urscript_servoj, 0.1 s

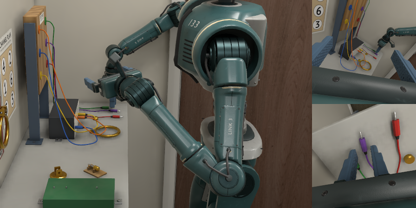R joints 60 82 -91 94 -97 59 21, 363 -491 39, 2 0 -100, 12 99 0, 26. L joints -2 30 -1 140 -96 54 -23, 364 84 329, 42 -90 -7, -89 -43 17, 110. Torso joints 508. Base. Camera 307 1507 763, -6 -94 -34, -100 5 4
servoj([1.0406, 1.4293, -1.5834, 1.6341, -1.6932, 1.0232, 0.3591]) # right
rq_move(196) # right
servoj([-0.0308, 0.5250, -0.0199, 2.4425, -1.6683, 0.9349, -0.3932]) # left
rq_move(0) # left
set_torso([0.508])
set_base([0.000, 0.000, 0.0000])

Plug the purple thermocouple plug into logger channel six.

servoj([1.0947, 1.3942, -1.7008, 1.5929, -1.6863, 0.9578, 0.3593]) # right
servoj([-0.0347, 0.5242, -0.0201, 2.4411, -1.6670, 0.9337, -0.3990]) # left
set_torso([0.509])
